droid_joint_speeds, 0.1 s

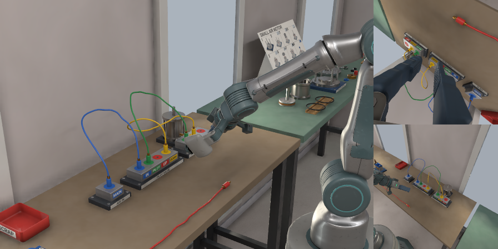R joints -4 -12 135 -55 44 53, 427 -115 1025, 42 -54 -73, 32 84 -44, 32. Torso joints 46. Camera 169 1268 1664, 21 -90 -39, -97 -23 0

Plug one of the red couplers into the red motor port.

[0.22, -0.15, 0.09, 0.54, -0.22, 0.73, 0.65, 0.000]
